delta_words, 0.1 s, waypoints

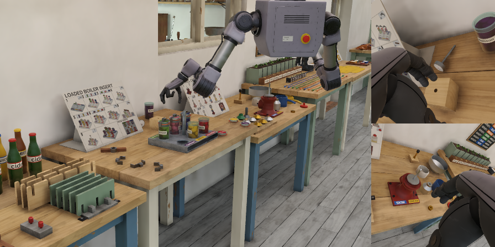R 721 392 2701, -1 100 6, -19 -6 98, 96, tips 15 -12 123, 26 105 124, 5 106 125, -16 106 122, -40 102 103. L -68 558 2391, 1 100 -1, 100 -1 5, 70, tips 15 -4 125, 24 -89 125, 5 -90 125, -11 -40 66, -27 -38 59. Base. Camera 709, 0 28 96, 100 -2 0

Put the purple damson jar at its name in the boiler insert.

R right 1 tipaway 0t500500500 L left 50 down 8 away 58 cw 3 open 1t500500500i500500500m500500500r500500500l500500500 B501500500
